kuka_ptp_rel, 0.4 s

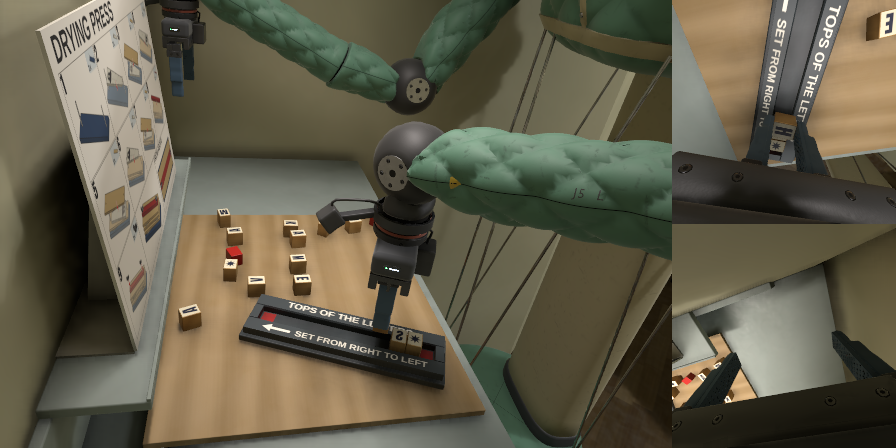R joints 31 -10 0 85 -9 -116 2, 852 -122 214, 0 0 -100, 0 -100 0, 110. L joints 12 65 -45 118 52 -77 28, 514 399 85, 0 0 -100, -30 -95 0, 25. Torso joints 945. Camera 663 857 487, -13 -85 -51, -99 9 11

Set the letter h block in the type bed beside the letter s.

R: PTP_REL {A1 -0.04, A2 -0.01, A3 -0.03, A4 0.11, A5 -0.02, A6 -0.05, A7 0.01}
L: PTP_REL {A1 -0.52, A2 0.03, A3 -0.18, A4 -0.13, A5 -1.01, A6 0.88, A7 0.10}
L: GRIP(0.8)
